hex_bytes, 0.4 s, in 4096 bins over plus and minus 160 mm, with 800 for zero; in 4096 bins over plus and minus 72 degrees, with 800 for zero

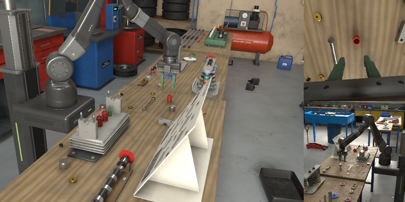R 104 476 1317, 0 100 -1, 96 0 -28, 44. Base. Camera 1400, 2 40 92, 100 -5 0

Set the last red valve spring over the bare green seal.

95B8869968008008009A1800800800
